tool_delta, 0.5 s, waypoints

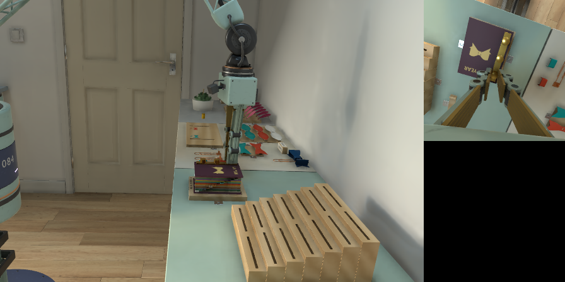R 79 365 1038, 0 100 0, -23 0 97, 16. Base. Camera 466, 2 30 95, 100 -6 0

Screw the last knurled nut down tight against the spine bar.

R501500500500500504515 B500500500
